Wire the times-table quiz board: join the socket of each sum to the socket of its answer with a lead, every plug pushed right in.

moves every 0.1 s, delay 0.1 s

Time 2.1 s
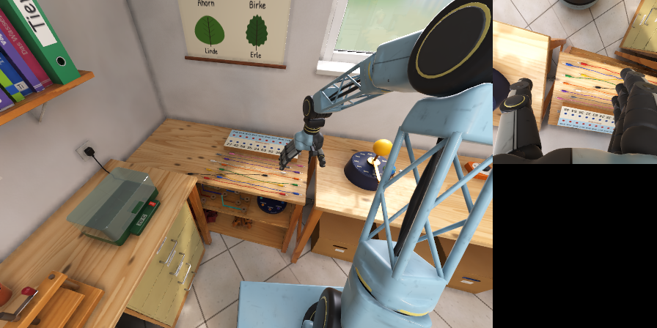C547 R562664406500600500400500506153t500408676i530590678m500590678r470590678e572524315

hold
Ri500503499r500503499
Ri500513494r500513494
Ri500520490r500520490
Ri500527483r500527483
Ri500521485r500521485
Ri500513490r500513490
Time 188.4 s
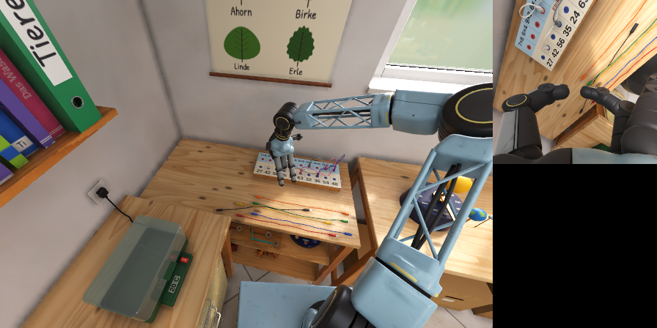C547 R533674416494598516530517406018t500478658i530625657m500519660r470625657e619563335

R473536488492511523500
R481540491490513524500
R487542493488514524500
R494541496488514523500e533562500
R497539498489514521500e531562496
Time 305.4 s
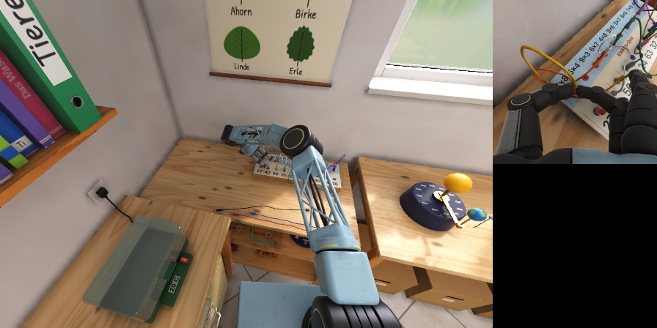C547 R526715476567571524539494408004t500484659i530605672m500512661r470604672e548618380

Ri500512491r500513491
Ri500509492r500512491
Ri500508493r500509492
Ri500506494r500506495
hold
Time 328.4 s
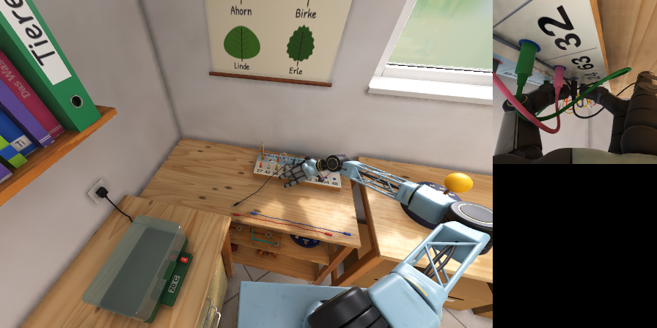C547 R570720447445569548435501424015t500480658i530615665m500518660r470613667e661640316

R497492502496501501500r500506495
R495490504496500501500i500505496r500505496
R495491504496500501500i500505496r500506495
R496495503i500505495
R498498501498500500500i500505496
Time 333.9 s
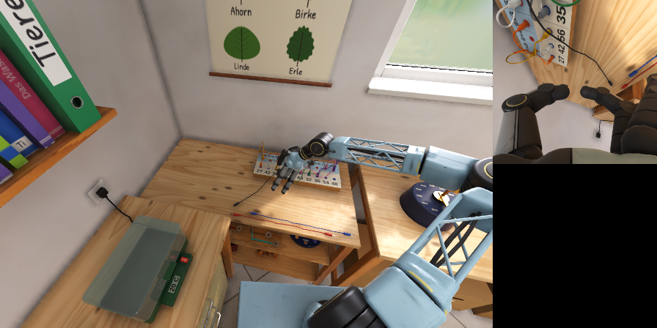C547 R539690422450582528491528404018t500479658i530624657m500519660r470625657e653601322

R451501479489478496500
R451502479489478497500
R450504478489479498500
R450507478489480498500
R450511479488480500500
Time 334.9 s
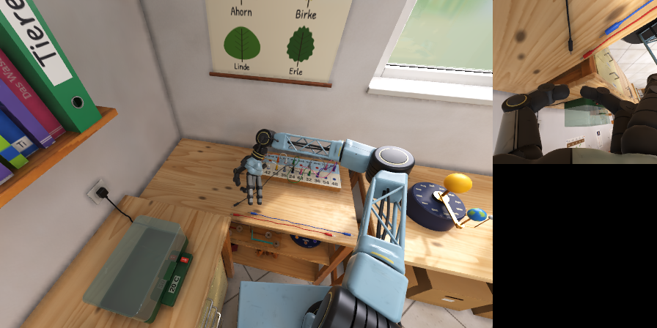C547 R490703400453579460555491417018t500479658i530624657m500519660r470625657e618626361

R494531497490501506500
R499521499494502504500
R500510500497502502500
hold
hold
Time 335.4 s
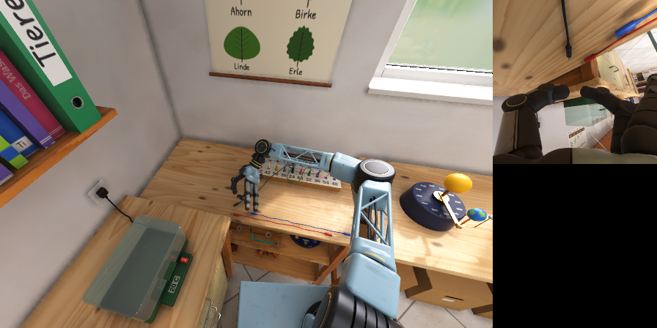C547 R487714398448569451555483418018t500479658i530624657m500519660r470625657e614643364

hold
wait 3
R501508500
R502516501
R503526502
R502531502501499500500
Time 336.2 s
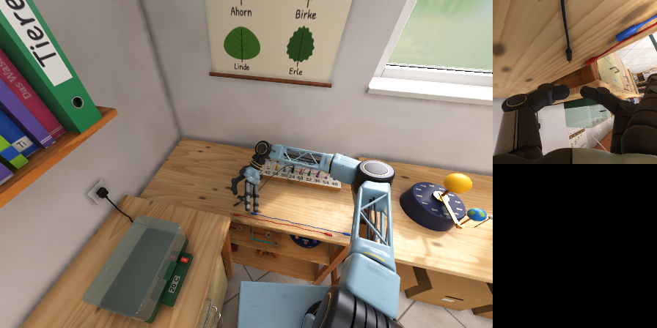C547 R488718399448570451555484418018t500479658i530624657m500519660r470625657e614645363

R501534501
R499531499
R498523498
R498515498
R498508498
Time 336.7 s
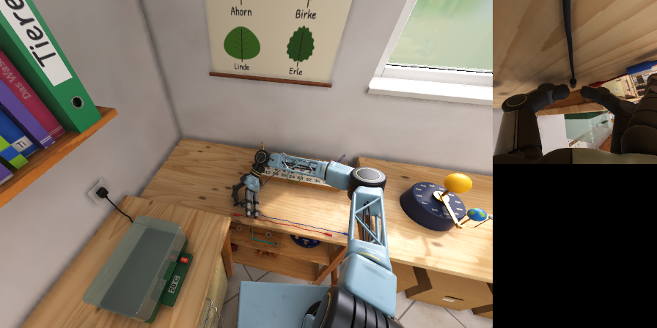C547 R488733399448570451556484418018t500479658i530624657m500519660r470625657e611653363

hold
hold
R500500499t500501501m500498500
R500498499t500504501m500495500
Rm500495500
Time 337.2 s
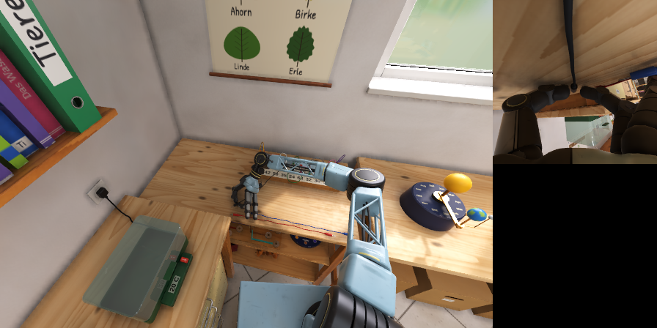C547 R487734399448570451555485418016t500480657i530624657m500518660r470625657e611654363

Rt500504500m500495500
Rt500504500m500495500
Rm500495500
R500500500t500504500m500495500
Rt500502498i500499501m500495497r500499500
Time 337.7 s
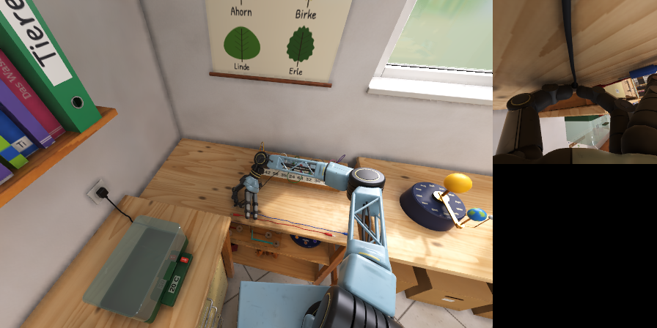C547 R487734398448570451555484418005t500484658i530624657m500512661r470625657e611654364

Rt500507495i500494505m500486491r500496503
Rt500512491i500493506m500479484r500493506
Rt500514491i500492506m500477484r500492506
Rt500515490i500492506m500476483r500492506
Rt500515491i500492506r500492506
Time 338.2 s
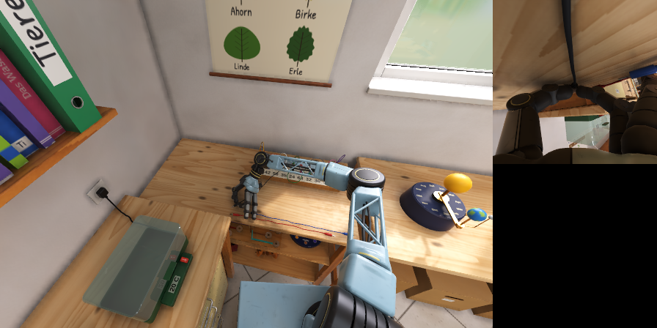C547 R487734398448570451555484418005t500484658i530617663m500512661r470616664e611654364

Ri500492505r500492505
Ri500492505m500475483r500492505
Ri500492505r500492505
R500500500t500516490i500492505r500492505
R500492500i500492505r500492504
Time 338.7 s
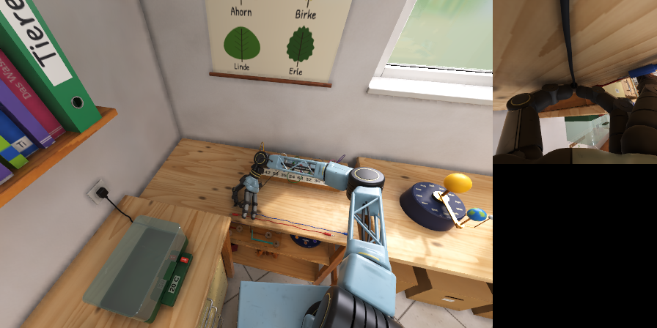C547 R487734398448570451555483418004t500484659i530613666m500512661r470604671e611653364

R500482500502499500500i500492505r500493503
R500471501507496498500i500492505r500495502
R501463502513493495500i500492505r500497502e502460504
R503460505519491491500i500491504r500498501e500455504
R506460509522491489500
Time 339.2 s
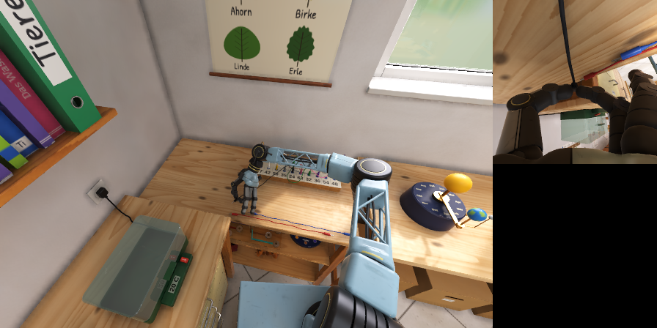C547 R488721399455579457560491421004t500484659i530600674m500512661r470596676e612643365

R511463515524492488500i500496502
R515467521525493488500
R518473526525494487500
R521478530525495487500
R523483533524496487500e492453493
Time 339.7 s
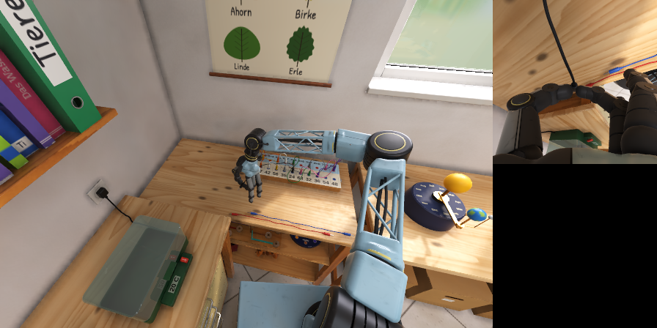C547 R496705410479597492570510430004t500484659i530595676m500512661r470595676e610612364

R526488535523497486500e491460493
R526493537522499486500e485465496
R527496538522500485500e482469498
R528498540520502484500e478476502
R529500542518504483500e473484506
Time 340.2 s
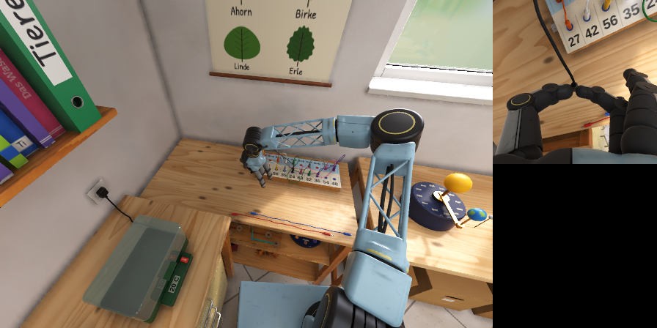C547 R510700430503595531577517438004t500484659i530595676m500512661r470595676e605592361

R528503543515506482500e468492510
R528504543513508482500e463499514
R528506543510512481500e458508518
R527508544507514481500
R524513543505517482500
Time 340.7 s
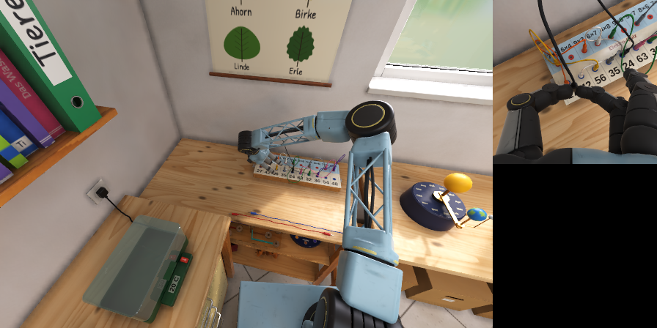C547 R525701453537580547571508430004t500484659i530595676m500512661r470595676e589589367

R523516541503519484500
R519520535501519486500
R514524529499518488500
R509525521499515491500
R505524514500509494500
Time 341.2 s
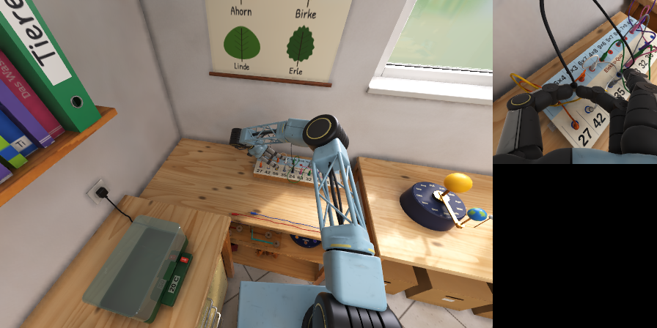C547 R536710471568567531547493412004t500484659i530595676m500512661r470595676e565606377

R503518506500504497500
hold
hold
R500501500
hold
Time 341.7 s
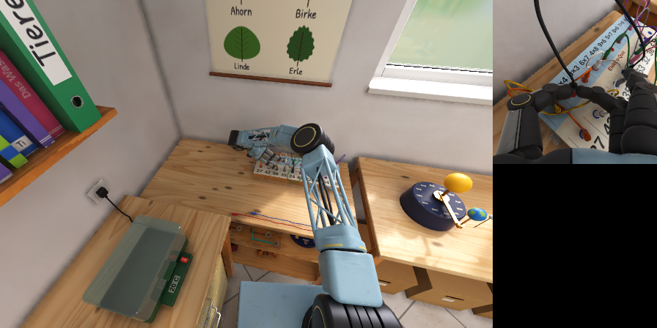C547 R537715474572565526541492409004t500484659i530595676m500512661r470595676e557616380

Ri500514492r500513493
Rr500514493
Ri500514492r500514492
Ri500513491r500513491
Ri500513491r500513491
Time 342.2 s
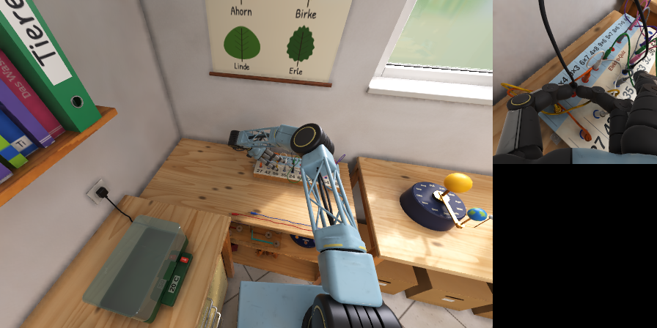C547 R537715474572565527541492409004t500484659i530610668m500512661r470610668e557616380

Ri500512491r500512491
Ri500508493r500509492
Ri500506495
hold
hold
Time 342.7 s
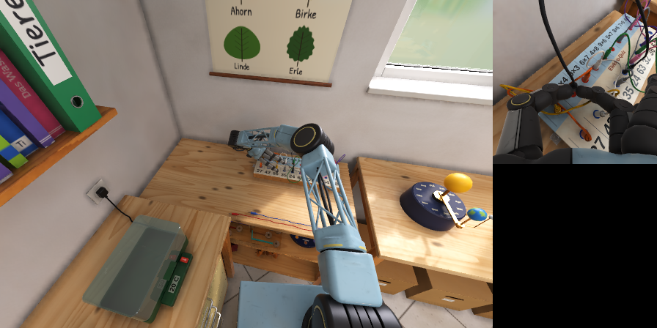C547 R537715474572565527541492409004t500484659i530626656m500512661r470625656e557616380

R500501500500501500500
R500502500501503502500
R500502501501504503500
R500502501501504503500
R500502500501504503500
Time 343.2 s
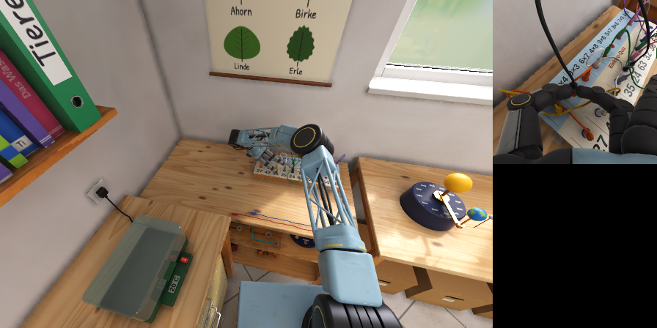C547 R537716474571566524537494408004t500484659i530627655m500512661r470626655e557617380

R500503500501504503500
R500503500501503502500
R500504500500502501500
R500504500
R500503500
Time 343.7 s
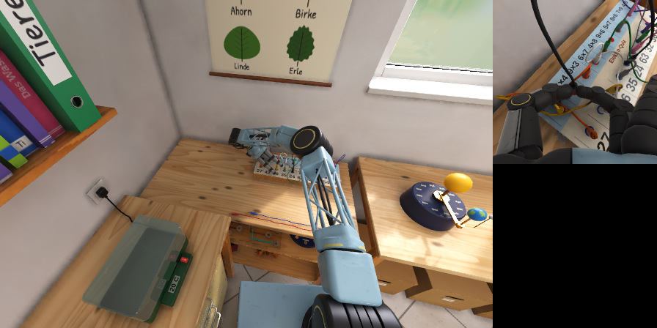C547 R537718474570569521533496406004t500484659i530627655m500512661r470626655e557619380

R500503500
R500503500
R501503499
R500503499
R500503499499500499500
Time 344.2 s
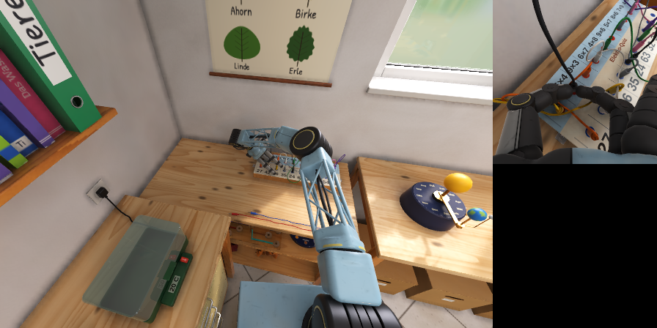C547 R537719474569569521533496406004t500484659i530627655m500512661r470626655e557620380

R500503499498500499500
R501503499497500499500
R501503498497500499500
R501504498498500499500
R501505498
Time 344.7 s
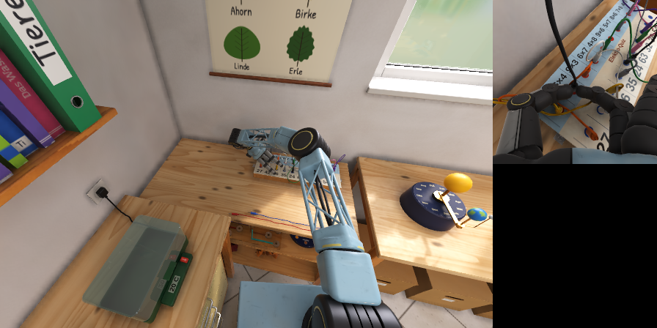C547 R537719473570569519533492406004t500485659i530627655m500512661r470626655e555621380

R501506499499500499500
R500500500500500500500
R500499499500500500500
hold
hold
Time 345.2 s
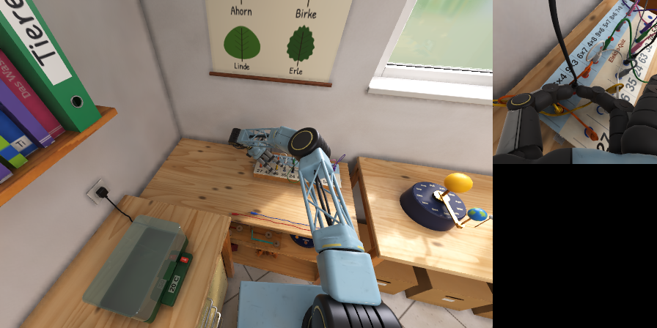C547 R537719473570569519532492406004t500485658i530627655m500512662r470626655e555621380

hold
hold
hold
R501502498499500499500
R501504498
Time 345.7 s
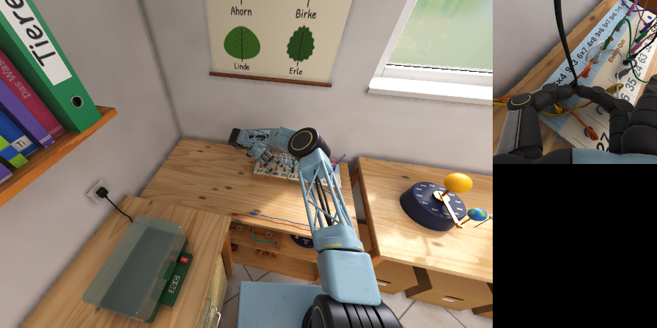C547 R537719473570569518532492406004t500485658i530627655m500512662r470626655e555621380

R500505498499499499500
R500506499
R501507499
R501507498
R501505498
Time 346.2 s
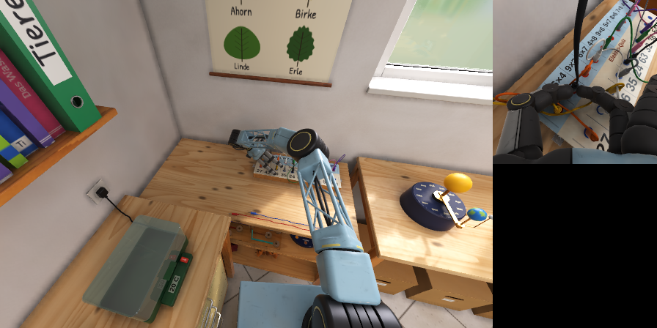C547 R537721473571568518533491406004t500485658i530627655m500512662r470626655e555622380

R501505498
hold
hold
hold
hold
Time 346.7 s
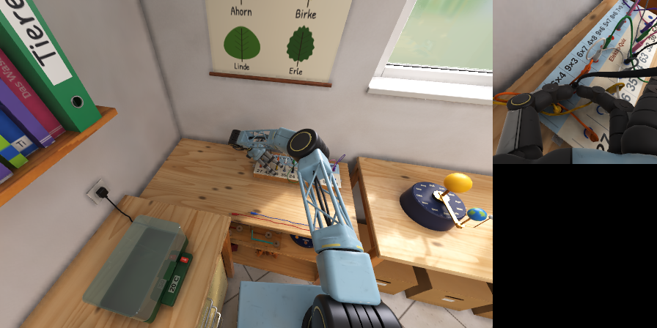C547 R537721473571568518533491406004t500485658i530627655m500512662r470626655e555622381

hold
hold
hold
hold
hold
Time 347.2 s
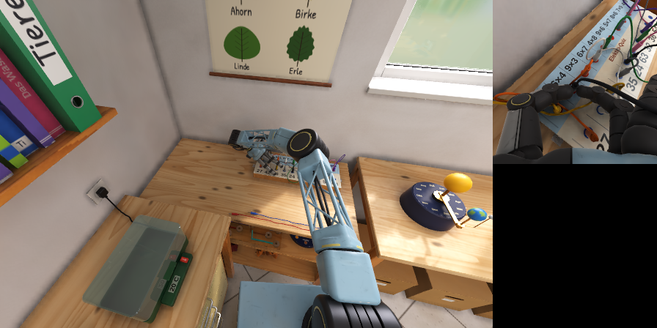C547 R537721473571568518533491406004t500485658i530627655m500512662r470626655e555622381

Rt500504499i500498502m500487491r500499501
Rt500497500m500503497
Rt500494500m500507497
Rt500494499m500508498
Rm500507500
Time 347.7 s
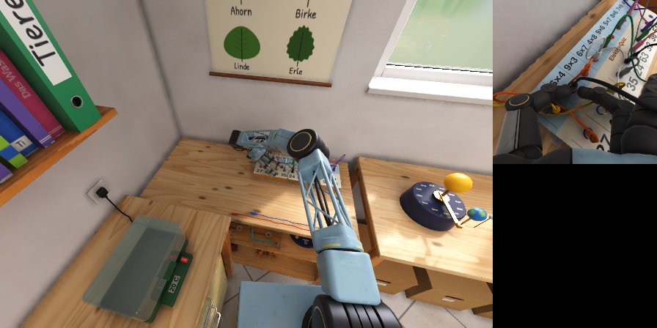C547 R537722473571568518533491406011t500481658i530625657m500516659r470625656e555622380

R500501500t500497500
R500500500m500504501
R501496500500499500500t500502500m500501501r500499501
R504490500500497501500t500506499i500498502m500496499r500497503
R506487500500497501500t500509497i500494505m500490496r500494505
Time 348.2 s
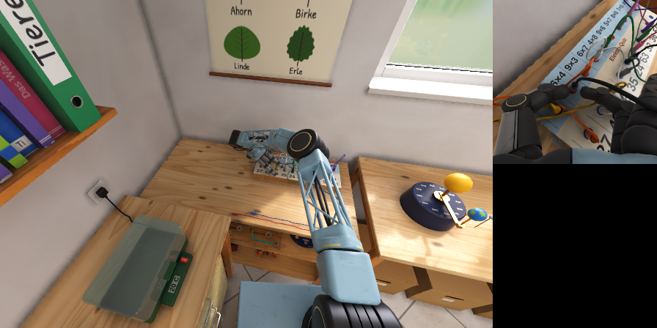C547 R538721473570569518534490406016t500479657i530625657m500519659r470624657e555622380

R507488500499497502500t500509496i500491508m500488494r500493506
R505493501t500498501i500500499m500503503r500503498
Rt500496502i500506495m500507505
R501499500500499500500t500495502m500508505
Rm500503501
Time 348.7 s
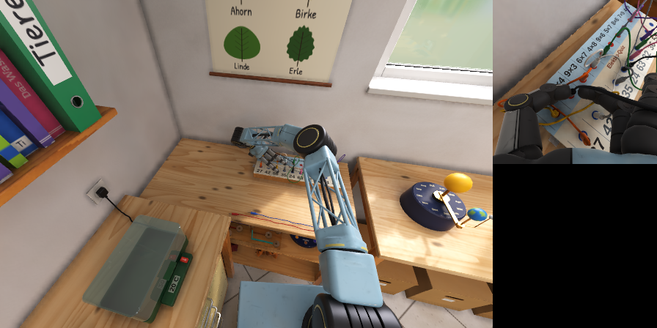C547 R540717473568570520537490408012t500481658i530623658m500516660r470624657e559617380

Rt500502500m500499500
Rt500507500m500495500
Rm500495500
Rm500495500
Rt500499499m500494499
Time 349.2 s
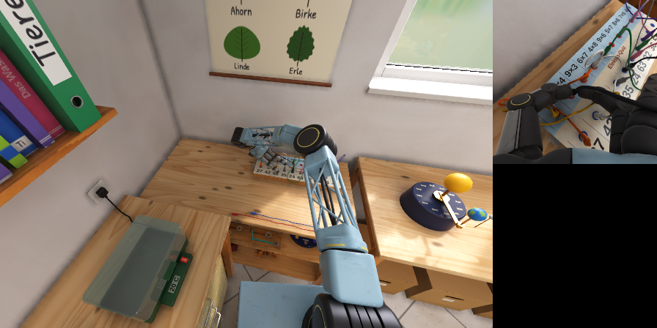C547 R540717473568570521538490408007t500484659i530624657m500514660r470624658e560617380

Rm500495500
Rt500504497i500499500m500494497r500499500
Rt500511494i500496503m500487491r500496503
Rt500517490i500493506m500479485r500493505
R501502500t500517490i500493505r500494505
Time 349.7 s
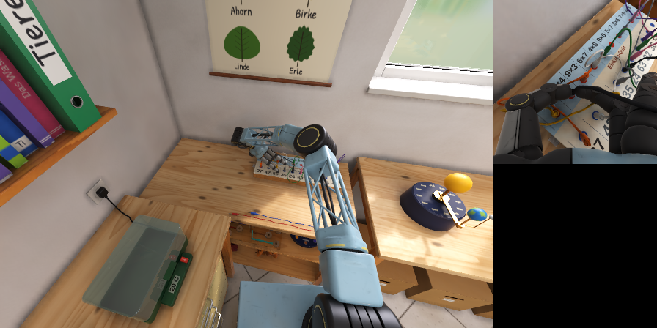C547 R540717473568570521538490408005t500483659i530618663m500510660r470618663e560617380

R502505500t500517490i500494504m500478485r500495503
R502508500i500496503r500497502
R502510500t500517490i500499500r500497502
R502512499i500501499r500493504
R501511499r500495503
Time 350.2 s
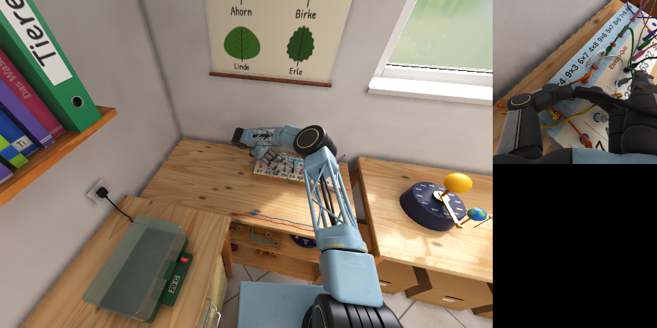C547 R540718474568570521538491408000t500486657i530607670m500508658r470609669e559618380

R501512498i500495503r500495503
R501513498r500495502
R501512498i500495503r500496502
Ri500496502r500496502
Rr500495502
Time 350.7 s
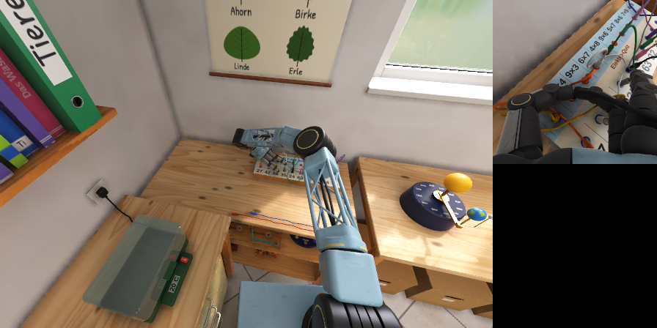C547 R541720475568570521538492408000t500487656i530604672m500508657r470601674e560619380

hold
Ri500496502
R500507498t500511495i500501500m500485491r500503498
R500503498t500502499i500511493m500497497r500511494
R501501499t500494502i500515490m500508502r500519489
R500500499t500492502i500513491m500511502r500517489
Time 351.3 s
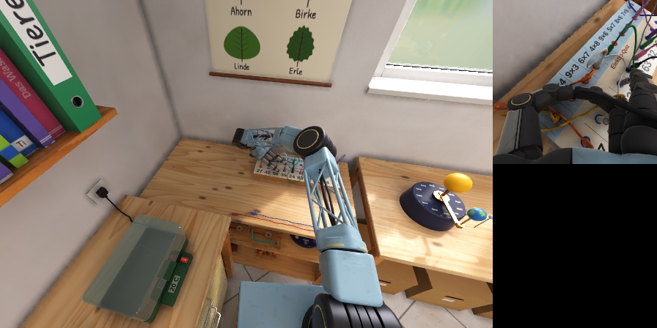C547 R541719474568570521538491408000t500486656i530606672m500508658r470601673e560619380

R495495497t500492502i500514489m500511502r500515489
R488489494t500494502m500508502r500511491
R480478491500500500500t500498501m500505502
R474469489499500501500m500501500
R472460488497500506500t500501500m500498500
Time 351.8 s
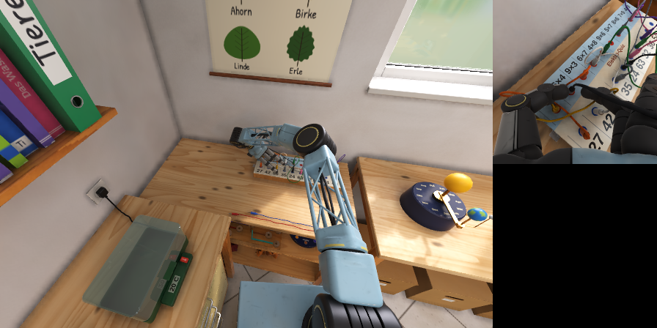C547 R537715472568570521538490408020t500478658i530624658m500521661r470623658e558615380

R474456489494501513500i500501499
R477455490492501520500
R479457491490500523500e530480493
R483456492489500524500e533487493
R487454492489501524500
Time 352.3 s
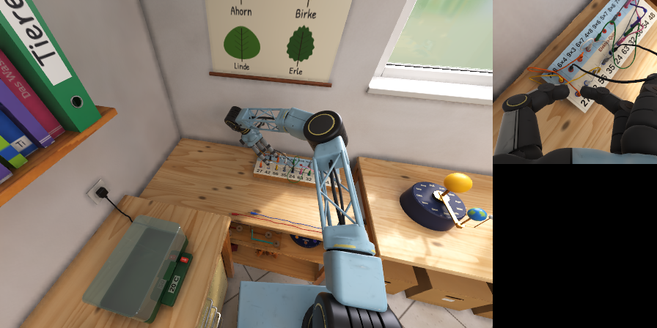C547 R522694466549586513541491409018t500479658i530623658m500519660r470625657e565602376

R493451491492501520500i500502498
R498448488494500513500
R512461478496499505500
R528482465498498497500
R541497456500498492500
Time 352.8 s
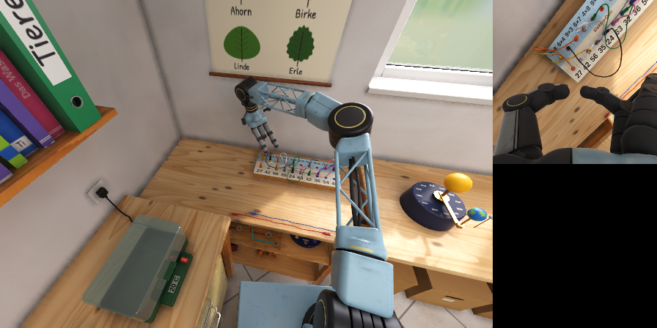C547 R519670459524597502543492410017t500479658i530623659m500519660r470625657e579592371

R543500454501498489500
R542501454501499487500e529475478
R541501455501501487500
R542502455501502487500
R542501454502503486500
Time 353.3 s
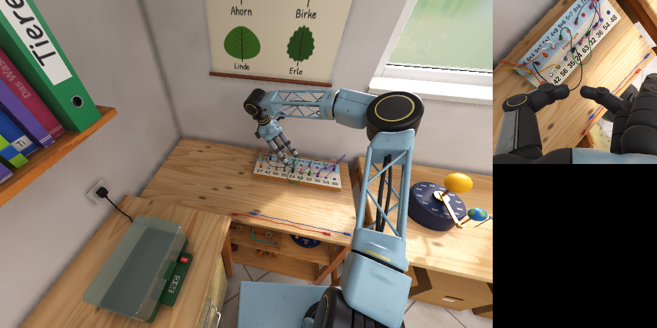C547 R540669436541591506544486411017t500479658i530623659m500519660r470625657e597577358

R542501454502503486500e515477479
R542500455502504487500
R542502455503505488500
R542502454503506489500
R542503454503507490500e512484479
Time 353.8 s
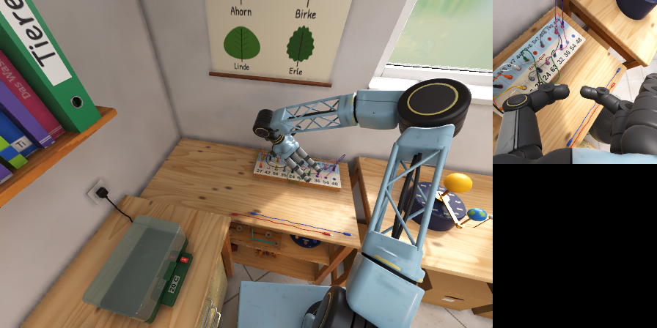C547 R561670412561579509535483408017t500479658i530623659m500519660r470625657e604564346

R543505455503508490500e513487481
R543508455503509492500e514490482
R542510455503510493500e515492482
R542514455502511495500e516497484
R541519457501511496500e518501486
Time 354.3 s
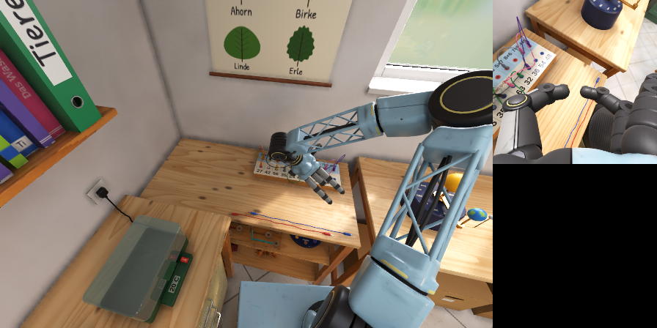C547 R583672389573568505520485403017t500479658i530623659m500519660r470625657e612557335

R539524459501512497500e520507490
R537530461500513499500e523513493
R533537466500513500500e524521499
R528544471499513502500e525529504
R522551478499513503500e524537509
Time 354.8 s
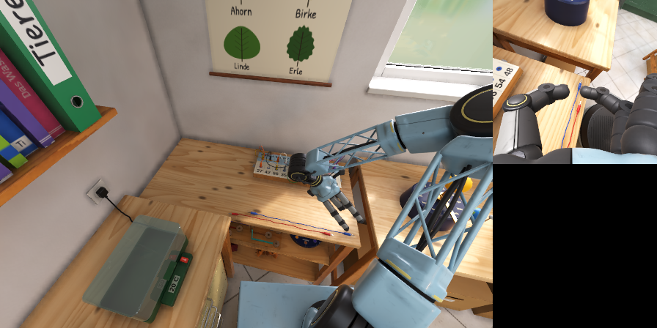C547 R603686367575565490499487401017t500479658i530623659m500519660r470625657e622561330

R516555485499512503500e522544514
R509555492499510503500e517547517
R504551497499508503500e512544517
R501541499499506503500e508536513
R500530500499504502500e505526509
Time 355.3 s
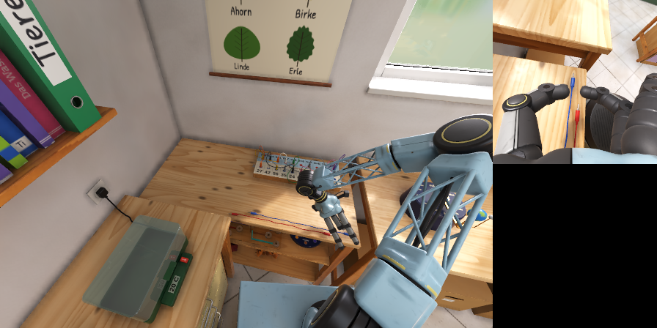C547 R610714360568568474480484403017t500479658i530623659m500519660r470625657e632583337

R499517500
R499507500
hold
hold
hold
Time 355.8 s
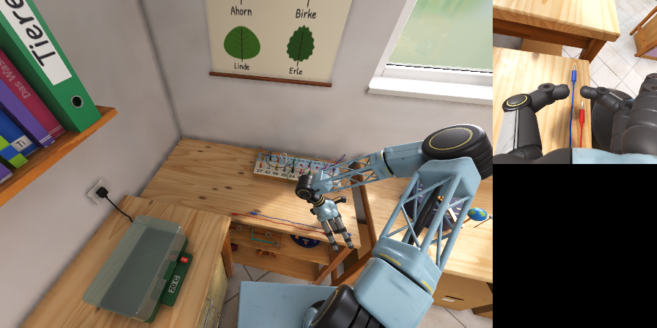C547 R610722360566569471476483404017t500479658i530623659m500519660r470625657e633591340

hold
hold
R505503498
R510508496501501501500
R515514493
R517518491501501500500
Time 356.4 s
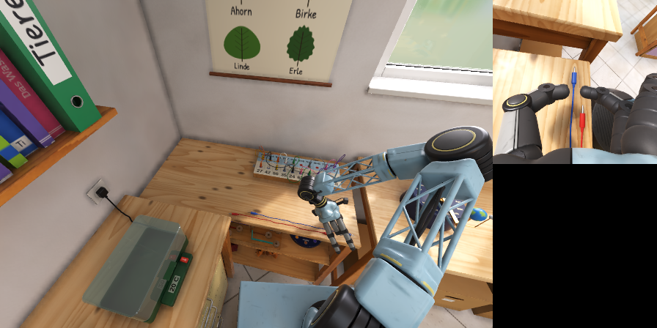C547 R613724359566570471476484404017t500479658i530623659m500519660r470625657e635591339

R516520492501501500500e511514495
R514519494e511514495
R510515496
R506510497
R502505499
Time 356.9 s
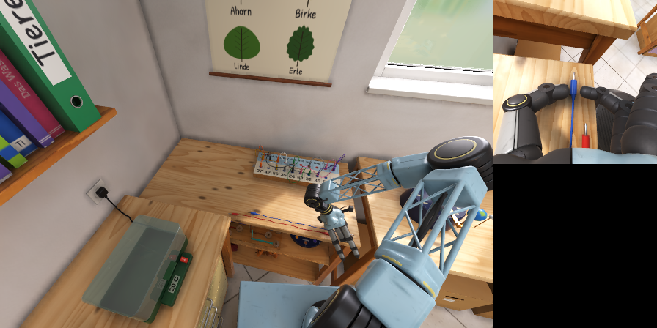C547 R619734355565570471475484405017t500479658i530623659m500519660r470625657e640597337

hold
R500501500
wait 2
R500500500t500503500i500502498m500496499
R500499499t500504500m500494499
Rt500504500m500495500
